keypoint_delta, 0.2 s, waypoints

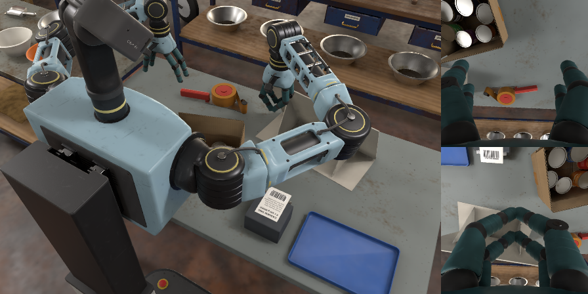R 152 705 830, 0 100 0, -89 0 45, 0, tips 19 -3 130, 19 6 131, -19 5 130, -19 -4 130. L -187 706 1000, 0 100 -1, -89 0 45, 112, tips 19 66 131, 19 -66 131, -19 -66 131, -19 67 131. Base. Camera 1839, -1 73 68, 100 1 0

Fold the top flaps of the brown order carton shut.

R503499494504501499496501503t499522486i500467476m500469478r500531477 L503498494504499498496500502t500500500i500500500m500500500r500500500 B480438607
